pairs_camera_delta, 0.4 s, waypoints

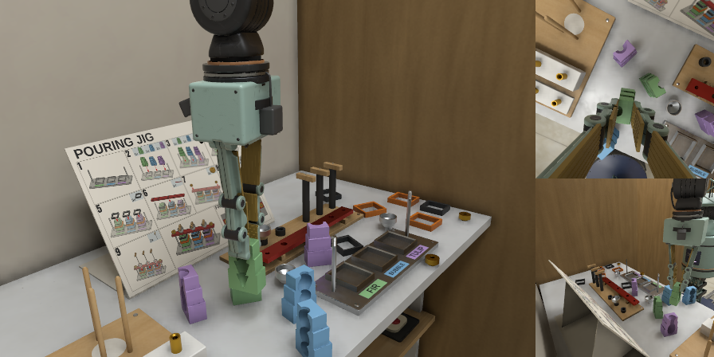R -36 92 654, 2 95 33, 43 -30 85, 23. Camera 456, -3 -95 -32

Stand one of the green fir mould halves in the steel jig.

position x=+62 y=-88 z=+15 rotation rx=-1.1 ry=-24.4 rz=-8.8 grip=-9
